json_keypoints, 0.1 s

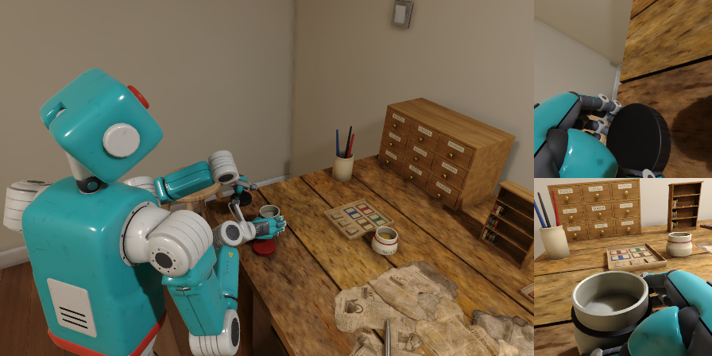R 386 -191 808, 86 14 -48, 23 -96 13, 53, tips 10 -1 82, 14 61 83, 2 62 83, -8 61 80, -18 59 72. L 425 -96 828, 0 0 -100, -100 -3 0, 51, tips 10 -1 82, 14 -62 83, 2 -62 83, -9 -57 80, -19 -58 72. Camera -308 -426 1403, 80 28 -54, 32 -95 -1
{"right": {"points": [282.1, -207.5, 866.2, 377.4, -155.7, 803.3, 394.1, -225.9, 812.9], "thumb": [10.1, -1.0, 82.1], "index": [14.0, 61.1, 82.9], "middle": [2.2, 62.2, 82.9], "ring": [-8.4, 60.5, 80.0], "little": [-18.5, 59.4, 71.9]}, "left": {"points": [424.6, -97.0, 947.7, 389.7, -97.6, 827.6, 460.3, -95.3, 827.8], "thumb": [9.8, -1.4, 82.0], "index": [13.9, -62.2, 82.9], "middle": [2.3, -61.5, 82.6], "ring": [-8.7, -56.6, 80.3], "little": [-18.6, -58.4, 71.8]}}

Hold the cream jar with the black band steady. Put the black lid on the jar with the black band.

{"right": {"points": [299.3, -165.3, 864.4, 392.8, -113.8, 802.4, 410.1, -168.9, 810.0], "thumb": [11.0, 23.6, 80.9], "index": [13.0, 48.8, 82.9], "middle": [2.5, 54.6, 82.7], "ring": [-8.4, 55.8, 80.2], "little": [-18.5, 59.4, 72.4]}, "left": {"points": [423.1, -98.3, 963.9, 395.4, -98.8, 843.8, 451.3, -96.4, 843.9], "thumb": [9.7, -23.7, 79.5], "index": [13.9, -50.1, 84.0], "middle": [3.0, -53.8, 81.9], "ring": [-8.3, -53.7, 80.2], "little": [-18.6, -58.2, 71.8]}}
